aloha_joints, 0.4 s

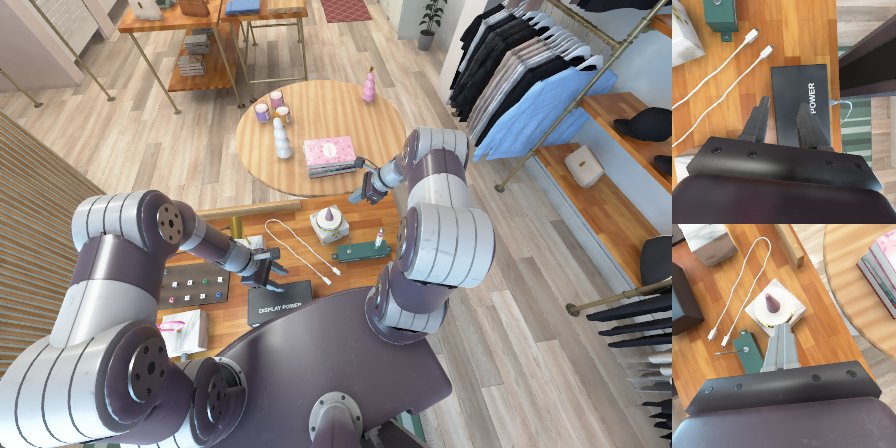R joints 33 8 76 62 52 47 48, 441 -281 987, 33 48 -81, 84 -54 2, 0. L joints -14 12 65 91 56 34 22, 291 23 939, -23 -42 -88, -88 48 0, 40. Torso joints 803. Base. Camera 4 -28 1669, 47 -20 -86, -40 -92 0
[-0.246, 0.203, 1.130, 1.581, 0.983, 0.596, 0.390, 0.42, 0.575, 0.134, 1.326, 1.079, 0.916, 0.827, 0.836, 0.00, 0.803, 0.000, 0.000, 0.000]

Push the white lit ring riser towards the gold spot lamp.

[-0.246, 0.202, 1.131, 1.582, 0.983, 0.596, 0.389, 0.42, 0.592, 0.473, 1.274, 0.868, 0.844, 0.896, 0.656, 0.00, 0.803, 0.000, 0.000, 0.000]
